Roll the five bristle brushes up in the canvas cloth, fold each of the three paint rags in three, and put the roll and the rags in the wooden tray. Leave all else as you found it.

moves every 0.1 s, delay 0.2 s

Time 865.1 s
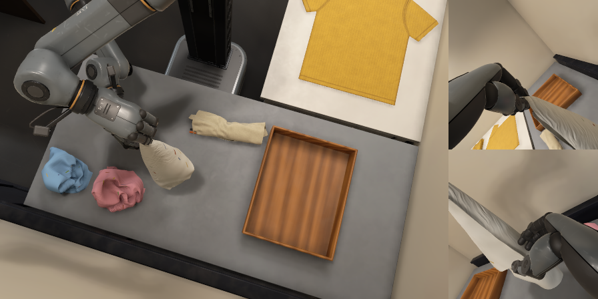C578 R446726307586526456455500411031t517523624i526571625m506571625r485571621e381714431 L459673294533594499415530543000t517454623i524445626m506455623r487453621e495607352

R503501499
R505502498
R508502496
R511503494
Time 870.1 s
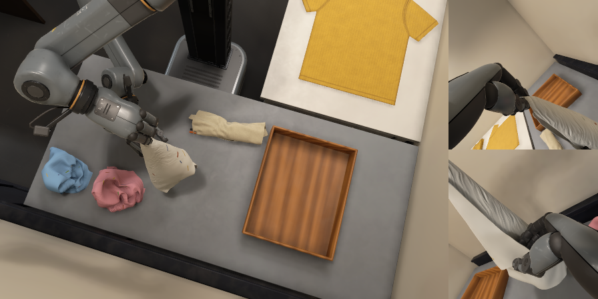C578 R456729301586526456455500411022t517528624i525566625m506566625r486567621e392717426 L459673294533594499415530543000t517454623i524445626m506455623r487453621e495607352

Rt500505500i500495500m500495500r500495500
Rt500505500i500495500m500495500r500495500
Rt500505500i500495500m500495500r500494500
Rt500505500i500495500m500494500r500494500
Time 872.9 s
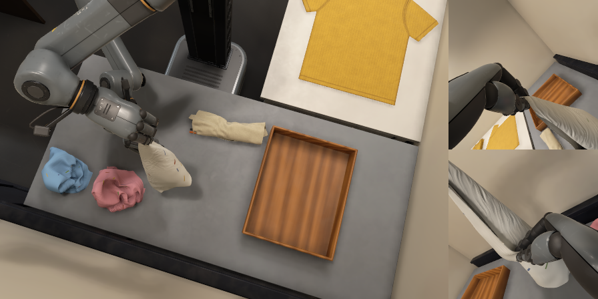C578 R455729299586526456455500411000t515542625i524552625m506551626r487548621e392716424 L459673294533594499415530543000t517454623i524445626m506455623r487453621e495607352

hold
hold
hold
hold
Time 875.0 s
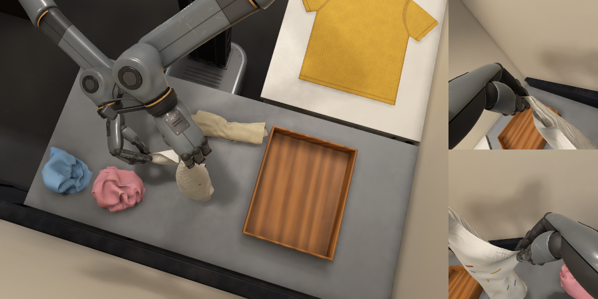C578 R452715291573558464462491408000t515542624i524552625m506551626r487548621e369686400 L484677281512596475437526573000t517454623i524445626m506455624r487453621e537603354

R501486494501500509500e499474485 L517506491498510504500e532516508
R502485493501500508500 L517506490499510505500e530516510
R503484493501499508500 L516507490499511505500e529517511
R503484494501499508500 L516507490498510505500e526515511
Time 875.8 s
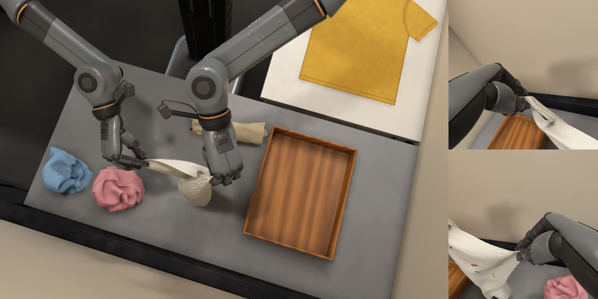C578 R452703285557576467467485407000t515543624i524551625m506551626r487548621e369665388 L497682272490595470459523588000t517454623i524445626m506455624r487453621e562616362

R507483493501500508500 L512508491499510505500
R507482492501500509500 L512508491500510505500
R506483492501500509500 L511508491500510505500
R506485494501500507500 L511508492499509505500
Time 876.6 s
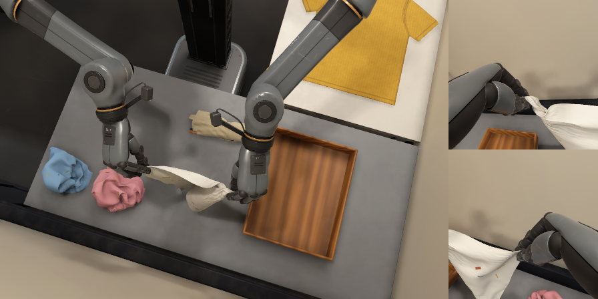C578 R457690279538588470472480406000t515543624i524551625m506551626r487548621e378649379 L507690265468591474483521596000t517454623i524445626m506454624r487453621e572623369

hold
hold
hold
hold
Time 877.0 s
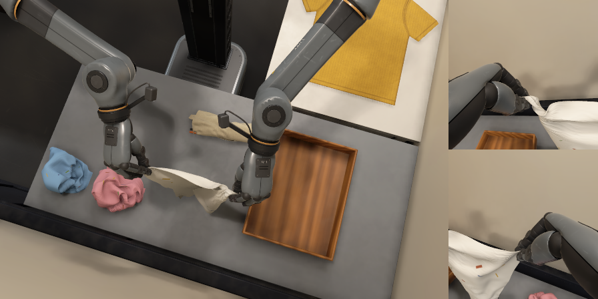C578 R458689279535589470472479406000t515543624i524551625m506551626r487548621e380647378 L508690264466591475485521597000t517454623i524445626m506454624r487453621e573624369

L500500500
L500500500500501500500
hold
hold
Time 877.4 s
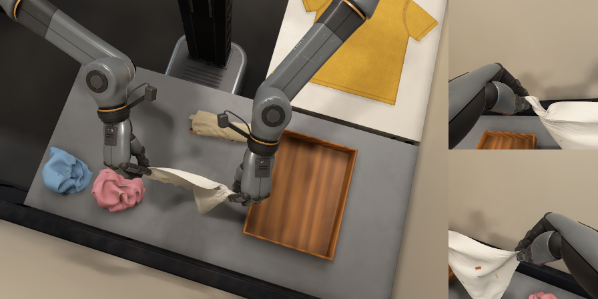C578 R458689279535589470472479406000t515543624i524551625m506551626r487548621e379647378 L508690264466591475485521597000t517454623i524445626m506454624r487453621e573624369

hold
hold
hold
hold
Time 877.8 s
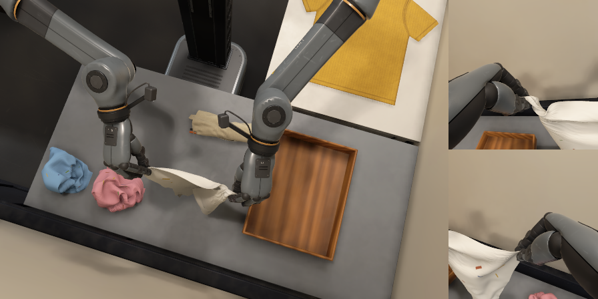C578 R458689279535589470472479406000t515543624i524551625m506551626r487548621e379647378 L508690264466591476486521597000t517454623i524445626m506454624r487453621e573624369

hold
hold
hold
hold
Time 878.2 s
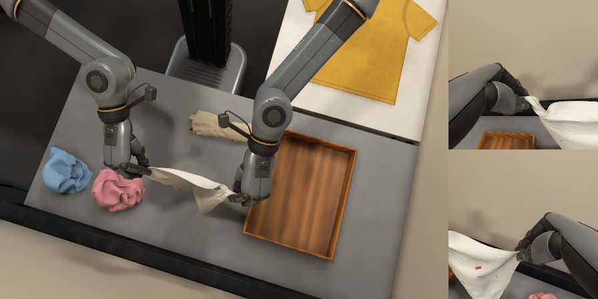C578 R458689279535589470472479406000t515543624i524551625m506551626r487548621e379647378 L508690264466591476486521597000t517454623i524445626m506454624r487453621e573624369

hold
hold
hold
hold
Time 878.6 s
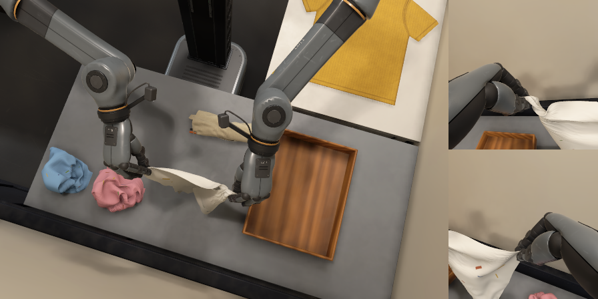C578 R458689279535589470472479406000t515543624i524551625m506551626r487548621e379647378 L508690264466591476486521597000t517454623i524445626m506454624r487453621e573624369

hold
hold
hold
hold
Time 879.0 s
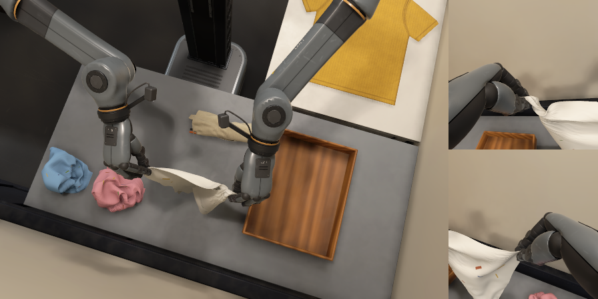C578 R458689279535589470472479406000t515543624i524551625m506551626r487548621e379647378 L508690264466591476486521597000t517454623i524445626m506454624r487453621e573624369

hold
hold
hold
hold
hold
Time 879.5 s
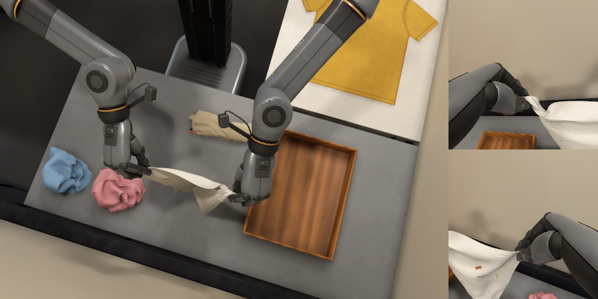C578 R458689279535589470472479406000t515543624i524551625m506551626r487548621e379647378 L508690264466591476486521597000t517454623i524445626m506454624r487453621e573624369

hold
hold
hold
hold
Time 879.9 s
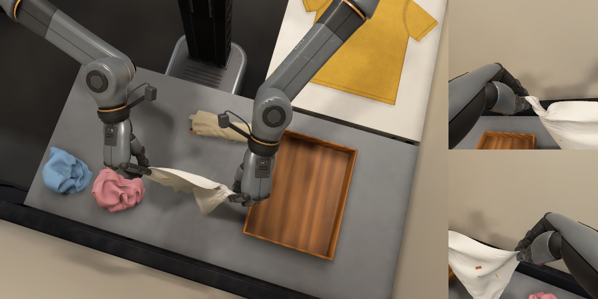C578 R458689279535589470472479406000t515543624i524551625m506551626r487548621e379647378 L508690264466591476486521597000t517454623i524445626m506454624r487453621e573624369

hold
Le503507500
Le505511501
Le505512501
Le505511502
Le504512501
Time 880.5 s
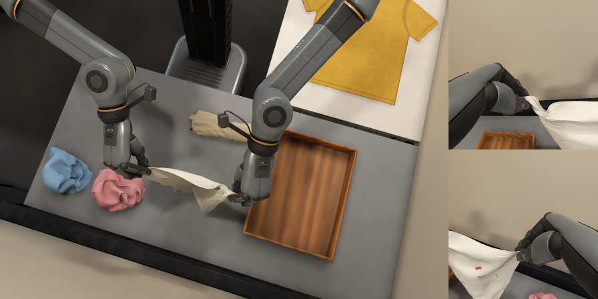C578 R457689279535589470472479406000t515543624i524551625m506551626r487548621e379647378 L508690264466591476486521597000t517454623i524445626m506454624r487453621e574626369

L500499500e504512501
Le504512501
Le503513500
L499500500e503514500
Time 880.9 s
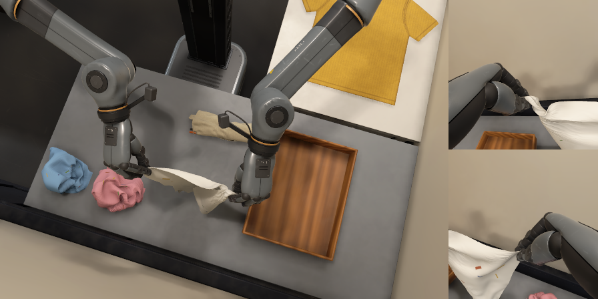C578 R458689279535589470472479406000t515543624i524551625m506551626r487548621e379647378 L508690264466591476486520597000t517454623i524445626m506454624r487453621e576631370

Le503512501
Le503514501
Le503515501
Le503518501
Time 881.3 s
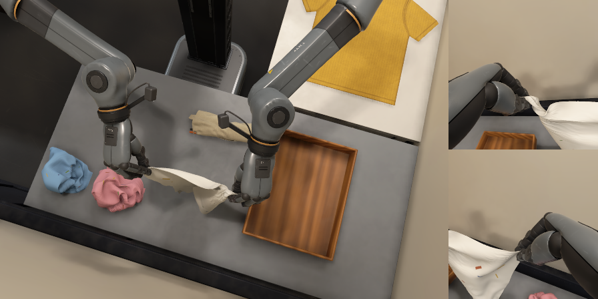C578 R458689279535589470472479406000t515543624i524551625m506551626r487548621e379647378 L508690264466591476486520597000t517454623i524445626m506454624r487453621e577637370

L499499500e503520501
Le501519500
L499499500499500499500
Re500500499 Le500524501
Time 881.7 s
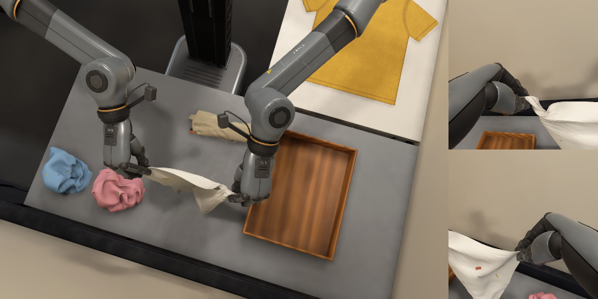C578 R458689279535589470472479406000t515543624i524551625m506551626r487548621e379647378 L508690264465591476485520597000t517454623i524445626m506454624r487453621e578645370

R500498500500499501500 L499500503500501501500
R500498501501498503500 L501504506
R501497502501496505500 L500503511500501502500
R501497503501494506500 L501506516500502503500
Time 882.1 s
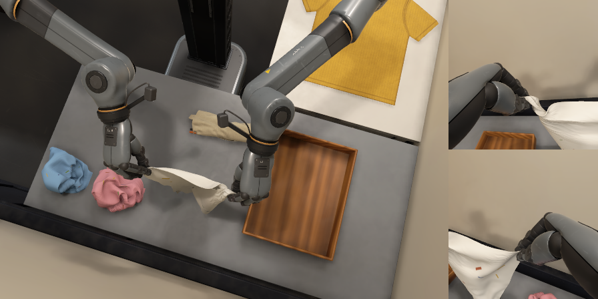C578 R457689279535589470473479406000t515543624i524551625m506551626r487548621e380647378 L508691264465591476486520597000t517454623i524445626m506454624r487453621e579653371

R501496503501493508500 L501507519500503504500
R501495503502492509500 L501509522501503504500
R502495503502491510500 L501509523501502505500
R502495503502491510500 L501510523501503505500
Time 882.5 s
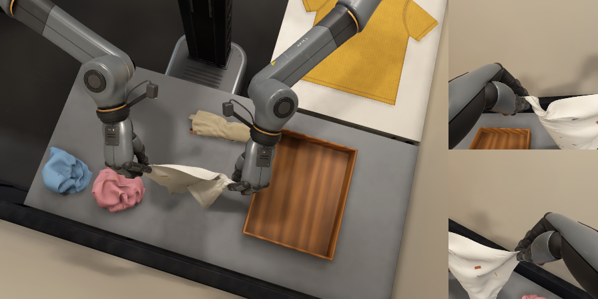C578 R458687280528593475484478404000t515543624i524551625m506551626r487548621e380643378 L508693272460589477488520597000t517454623i524445626m506454624r487453621e582650376

R502496504502491510500 L500510523501503505500
R502495504502491510500e506484499 L500510523501503505500e506490515
R502495503502491510500e507484499 L499510523501503505500
R502495503501491510500 L498509522501503504500
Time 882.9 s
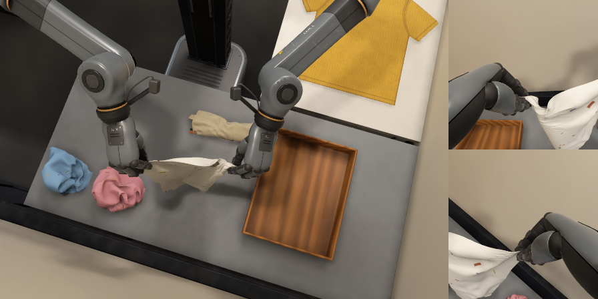C578 R458686281516597481501480402000t515543624i524551625m506551626r487548621e382638377 L508697282453586479490518598000t517454623i524445626m506454624r487453621e585644383

R503496504500491510500 L495509521501503504500
R502496504499491509500 L494509520501503505500
R501497504499491509500 L492509519501503505500
R501496504498491510500 L491509518501503505500
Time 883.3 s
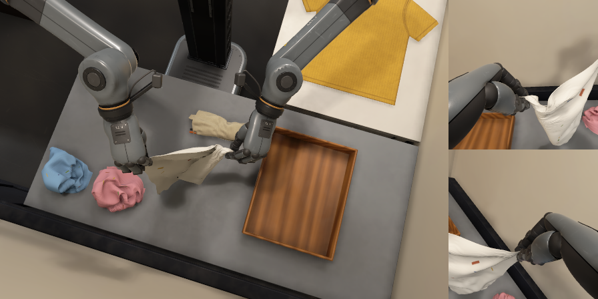C578 R459684283504598483517482403000t514543624i524551625m506551626r487548621e385632377 L507701291447583482493516598000t517454623i524445626m506454624r487453621e587641389

R502496505498491510500 L490508518501503505500
R503496505498491510500 L491508518501502505500
R502496504498491509500 L491509518501502504500
R502496504498491509500 L491509518501503504500
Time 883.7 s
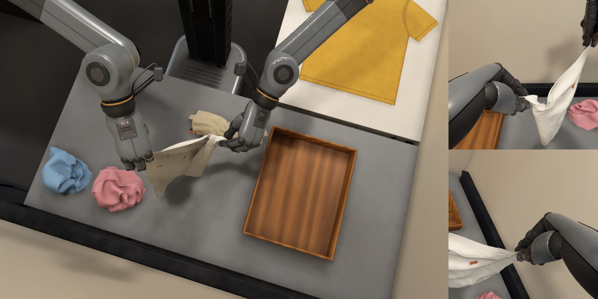C578 R459683285492598480533484407000t514543624i524551625m506551626r487548621e386629377 L502705300440579486496514599000t517454623i524445626m506454624r487453621e589646393

R501496504497491510500 L490508516501503505500
R501497504497490510500m500489494e502490502 L491508513501503505500
R501497505497490509500 L492508511501503504500
R501496505496491508500 L492507507501502504500
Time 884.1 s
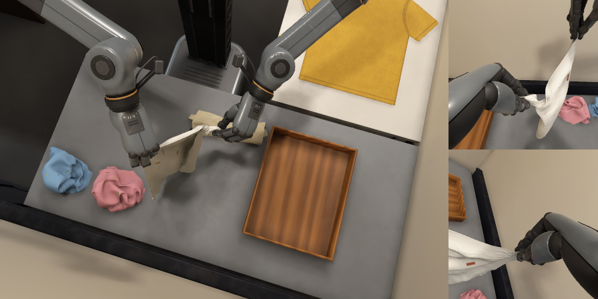C578 R459681286481595474548486414000t514543624i524551625m506551626r487548621e387626378 L498709307434575489498513599000t517454623i524445626m506454624r487453621e591654397

R502497505495491508500 L492507503501502505500
R501497504494491508500 L493507501502502505500
R501497505494491508500 L494506500502502504500
R500497505494491507500 L494506500501503504500
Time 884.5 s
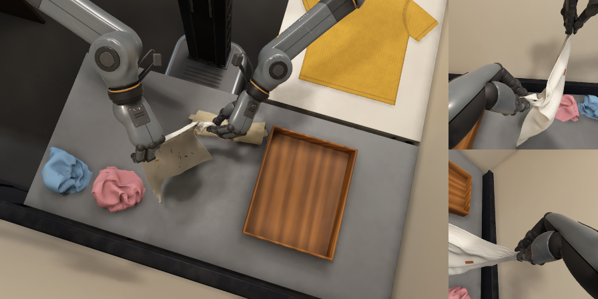C578 R460679288474590464562487422000t514543624i524551625m506551626r487548621e386623379 L495712310429570493501511599000t517454623i524445626m506454624r487453621e590660399

R501497505494491507500 L494506500501502504500
R501497505495491508500 L494506500501502504500
R501497505495490508500 L494506500501502504500
R500498504494490507500 L494506499501502505500
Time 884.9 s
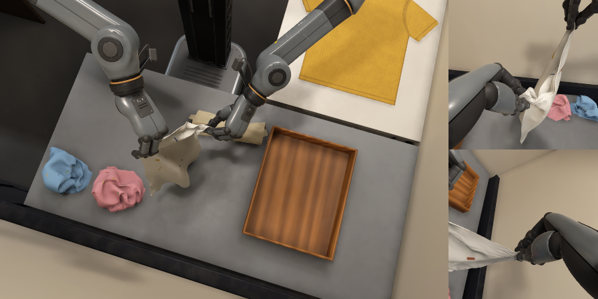C578 R460678290470582452573488433000t514543624i524551625m506551626r487548621e384622380 L492714310425566497504509600000t517454623i524445626m506454624r487453621e589664398

R500498505493491507500 L493506499501502505500
R500498505493491506500 L492505499501502504500
R500497505492490506500e491500505 L493504498501502504500
R499498505492491505500e491501505 L493503498501502504500
